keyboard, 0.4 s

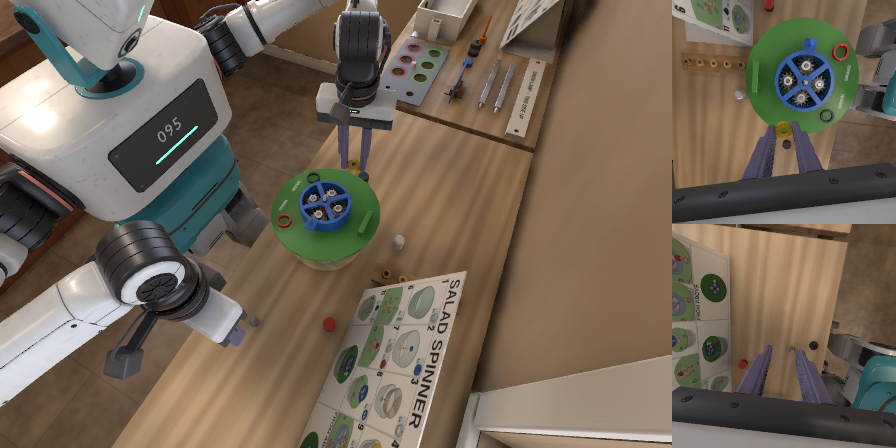R -185 542 127, 0 100 -1, -88 0 48, 40. L 30 523 458, 1 100 0, -98 1 20, 27. Base. Camera 745, -1 86 51, 100 1 0

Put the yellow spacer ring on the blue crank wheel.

L> a48 r26 s45 x27
